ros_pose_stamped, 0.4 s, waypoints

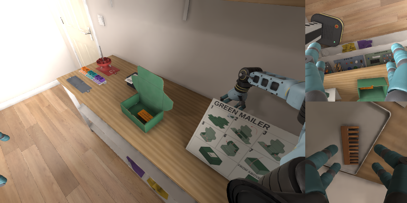R 425 -617 112, 0 0 -100, 60 80 0, 58, tips 19 -37 131, 19 37 131, -19 37 131, -19 -37 131. L 379 291 330, 0 0 -100, 96 26 0, 112, tips 19 66 131, 19 -67 131, -19 -67 131, -19 66 131. Base. Camera 129 -31 650, 66 -26 -71, -36 -93 0
right_pose: {position: {x: 0.4249, y: -0.6168, z: 0.1123}, orientation: {x: -0.314, y: -0.949, z: -0.002, w: 0.003}}
right_gripper: {position: 0.0582}
right_thumb: {thumb_x: 0.0185, thumb_y: -0.0374, thumb_z: 0.1311}
right_index: {index_x: 0.0186, index_y: 0.0371, index_z: 0.1309}
right_middle: {middle_x: -0.0186, middle_y: 0.0373, middle_z: 0.1313}
right_ring: {ring_x: -0.0186, ring_y: -0.0368, ring_z: 0.1313}
left_pose: {position: {x: 0.3787, y: 0.2908, z: 0.3298}, orientation: {x: -0.607, y: -0.795, z: 0.001, w: 0.001}}
left_gripper: {position: 0.1117}
left_thumb: {thumb_x: 0.0186, thumb_y: 0.0661, thumb_z: 0.1310}
left_index: {index_x: 0.0186, index_y: -0.0665, index_z: 0.1312}
left_middle: {middle_x: -0.0186, middle_y: -0.0665, middle_z: 0.1312}
left_ring: {ring_x: -0.0186, ring_y: 0.0656, ring_z: 0.1310}
base: {forward: 0.0000, left: 0.0000, turn_left: 0.000}

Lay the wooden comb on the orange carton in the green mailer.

right_pose: {position: {x: 0.4133, y: -0.6306, z: 0.0439}, orientation: {x: -0.312, y: -0.950, z: 0.002, w: 0.000}}
right_gripper: {position: 0.0588}
right_thumb: {thumb_x: 0.0185, thumb_y: -0.0376, thumb_z: 0.1311}
right_index: {index_x: 0.0186, index_y: 0.0376, index_z: 0.1308}
right_middle: {middle_x: -0.0186, middle_y: 0.0377, middle_z: 0.1313}
right_ring: {ring_x: -0.0186, ring_y: -0.0372, ring_z: 0.1313}
left_pose: {position: {x: 0.3790, y: 0.2909, z: 0.3296}, orientation: {x: -0.607, y: -0.795, z: 0.002, w: 0.001}}
left_thumb: {thumb_x: 0.0186, thumb_y: 0.0662, thumb_z: 0.1310}
left_index: {index_x: 0.0186, index_y: -0.0656, index_z: 0.1317}
left_middle: {middle_x: -0.0186, middle_y: -0.0656, middle_z: 0.1312}
left_ring: {ring_x: -0.0186, ring_y: 0.0655, ring_z: 0.1313}
base: {forward: 0.0001, left: 0.0001, turn_left: 0.000}
